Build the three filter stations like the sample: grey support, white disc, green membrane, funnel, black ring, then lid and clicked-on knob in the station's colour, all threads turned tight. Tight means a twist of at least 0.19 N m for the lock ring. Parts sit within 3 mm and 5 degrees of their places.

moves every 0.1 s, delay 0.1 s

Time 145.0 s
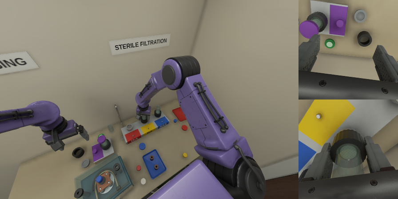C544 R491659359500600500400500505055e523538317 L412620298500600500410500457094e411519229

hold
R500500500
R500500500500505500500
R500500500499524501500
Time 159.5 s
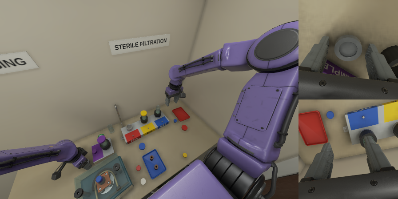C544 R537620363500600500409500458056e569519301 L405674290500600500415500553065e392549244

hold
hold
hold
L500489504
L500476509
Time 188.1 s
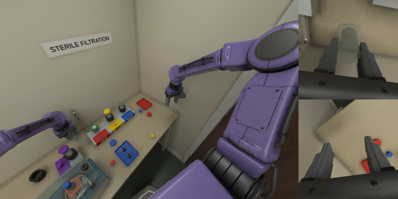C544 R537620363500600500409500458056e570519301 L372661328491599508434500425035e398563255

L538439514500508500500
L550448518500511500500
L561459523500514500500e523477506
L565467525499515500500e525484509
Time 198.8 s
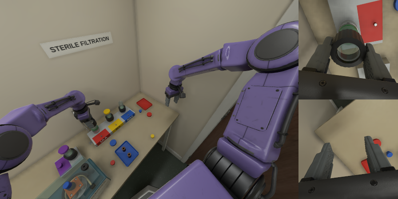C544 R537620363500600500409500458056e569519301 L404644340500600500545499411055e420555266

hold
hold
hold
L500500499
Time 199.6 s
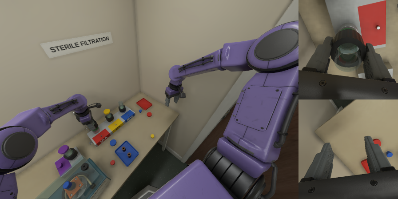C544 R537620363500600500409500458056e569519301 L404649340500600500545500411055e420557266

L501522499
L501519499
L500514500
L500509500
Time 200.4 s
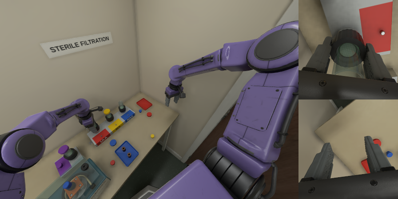C544 R537620363500600500409500458056e569519301 L404657340500600500545500411055e420562268

L500501499500546500500
L500502500500566500500
L500502500500574500500
L500502500500576500500e486506495
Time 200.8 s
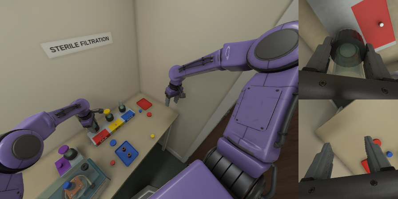C544 R537620363500600500409500458056e569519301 L404657340500600500521500402055e418563267

L500502500500577500500
L500502500500578500500
L500502500500578500500
L500501500500578500500
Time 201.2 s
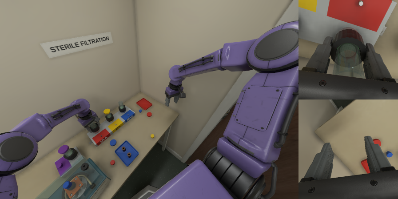C544 R537620363500600500409500458056e569519301 L404657340500600500445500417055e414564266

L500501500500578500500e485508494
L500501500500578500500
L500501500500578500500
L501501500500578500500
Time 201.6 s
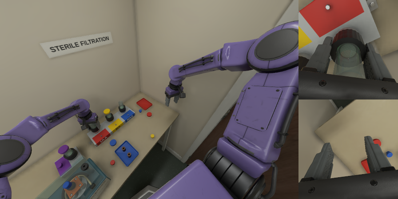C544 R537620363500600500409500458056e569519301 L404657340499600500400499494055e410566264

L501501500500578500500
L501501500500578500500
L501501500500578500500
L501501500500578500500e489513496
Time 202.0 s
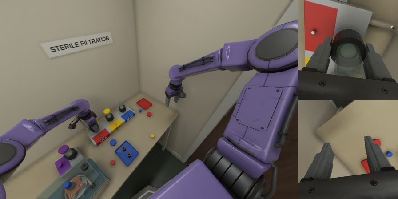C544 R537620363500600500409500458056e569519301 L404657340500600500428499569055e407568263

L501501500500575500500
L501501500500556500500
hold
hold
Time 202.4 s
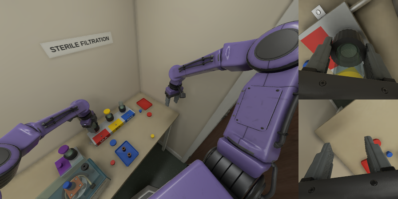C544 R537620363500600500409500458056e569519301 L404657340500600500497500600055e404572262

hold
hold
hold
L501501500500478500510
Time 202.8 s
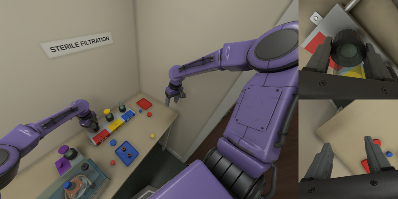C544 R537620363500600500409500458056e569519301 L404657340500600500509500600055e404572262

L501501500500454500509
L501501500500434500500
L500500500500426500500
L499500500500423500500e508493504
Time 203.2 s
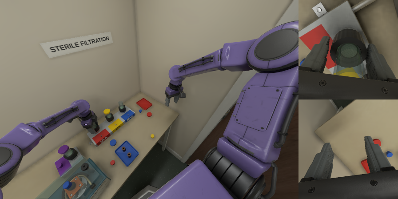C544 R537620363500600500409500458056e569519301 L404658340500600500484500599064e405571262

L500500500500422500500
L500499500500422500500
L500500500500422500500
L500499500500422500500
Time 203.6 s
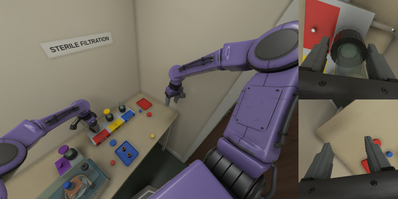C544 R537620363500600500409500458056e569519301 L404658340500600500412500547064e408568264

L499499500500422500500
L500499499500422500500
L499499499500422500500e510494504
L500500500500422500500
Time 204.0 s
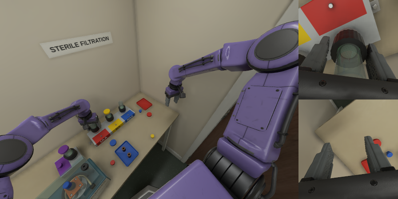C544 R537620363500600500409500458056e569519301 L404658340500600500406500467064e412566265

L500500500500422500500
L500500500500422500500
L500500500500422500500
L500500500500422500500
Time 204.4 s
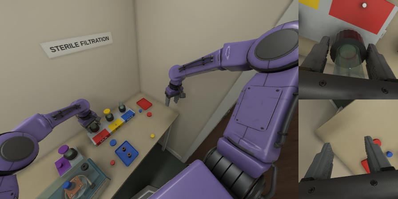C544 R537620363500600500409500458056e569519301 L404657340500600499461499408064e416564267

L500500500500422500500
L500500500500422501500
L500500500500430501485e510498503
L500500500500468500500
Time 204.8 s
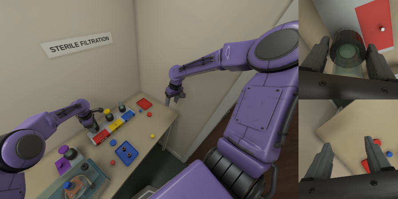C544 R537620363500600500409500458056e569519301 L404658340500600499542499409064e420563268

L500499500500513500500
L500500499500551500500
L500500499500569500500
L500500499500576500500
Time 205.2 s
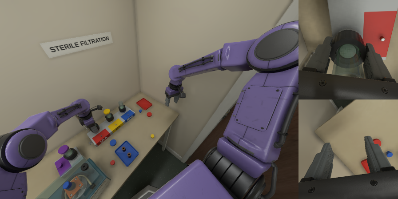C544 R537620363500600500409500458056e569519301 L404658340500600500553500415055e420563268

L500500499500578500500
L500500500500578500500
L500500500500578500500
L500500500500578499500e484507494
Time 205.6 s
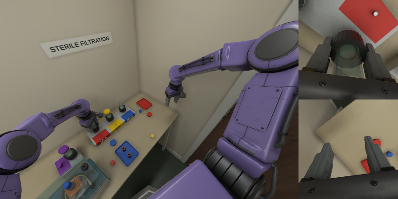C544 R537620363500600500409500458056e569519301 L404658340500600500474500403055e417563267

L500500500500578499500
L500500500500578500500
L500500500500578500500
L500500500500578500500
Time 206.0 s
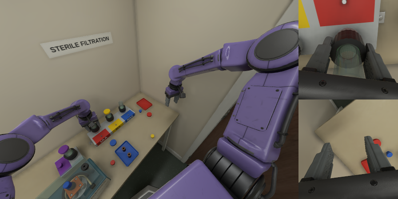C544 R537620363500600500409500458056e569519301 L404658340499600500411500454055e412565265

L500500500500578500500
L501500500500578500500e487511496
L501500500500578500500
L501499500500578500500
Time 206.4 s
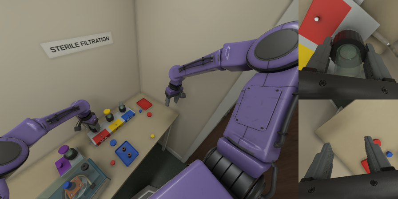C544 R537620363500600500409500458056e569519301 L404658340500600500406499534055e409567264

L501499500500578500500
L501499500500578500500
L501499500500574500500
L501499500500555500500
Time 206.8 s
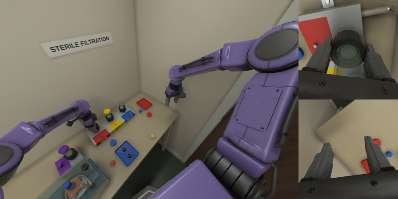C544 R537620363500600500409500458056e570519301 L404658340500600500462500592055e406570262

L501499500500533500500
hold
hold
hold
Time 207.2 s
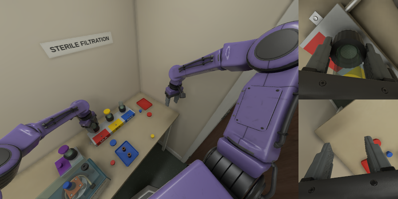C544 R537620363500600500409500458056e569519301 L404658340500600500509500600055e404572262

hold
L501499500500477500510e500500500
L501499500500454500509
L501500499500434500500
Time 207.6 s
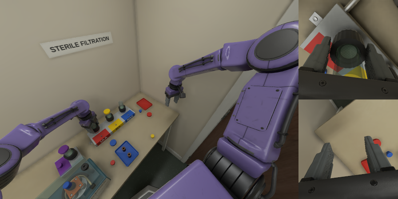C544 R537620363500600500409500458056e569519301 L404658340500600500507500600065e404572262

L500500500500425500500
L500500499500423500500
L499500500500422500500
L500500500500422500500e509493504
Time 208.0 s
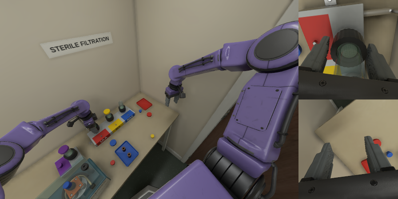C544 R537620363500600500409500458056e569519301 L405658340500600501438500579064e406570263

L500500499500422500500
L500499500500422499500
L499499500500422499500
L500500500500422499500
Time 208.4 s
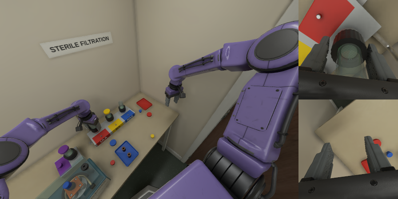C544 R537620363500600500409500458056e569519301 L404658340499600500400499508064e409567264

L500500500500422500500
L500500500500422500500
L500500499500422500500
L500499500500422500500e511496504
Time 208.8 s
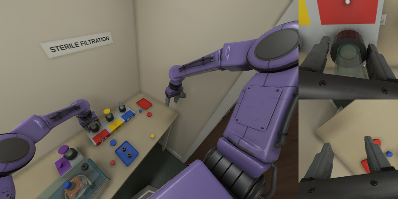C544 R537620363500600500409500458056e569519301 L404658340500600500427500432064e414565266

L500499500500422500500
L499500500500422500500
L500500500500422500500
L500500500500422500500
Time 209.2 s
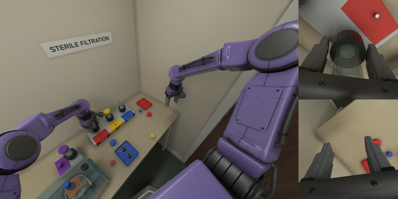C544 R537620363500600500409500458056e569519301 L404658340500600500491500400064e417563267

L500499500500430500485
L500499500500468500500
L500500500500513500500
L500500499500550500500
